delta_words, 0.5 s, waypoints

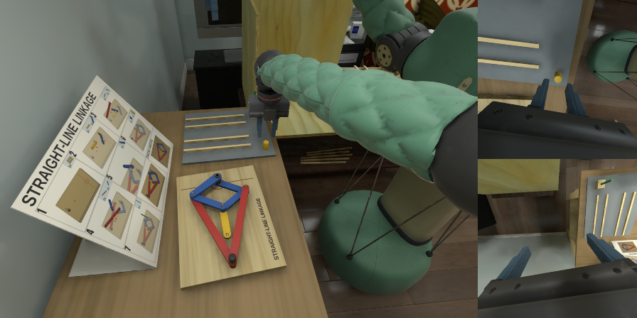R -99 255 985, 0 100 0, 26 0 -97, 110. L 79 499 616, 0 100 0, 100 0 0, 32. Camera 576, -1 71 71, 100 1 0

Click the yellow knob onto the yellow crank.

R right 0 tipaway 0 L right 1 down 43 away 1
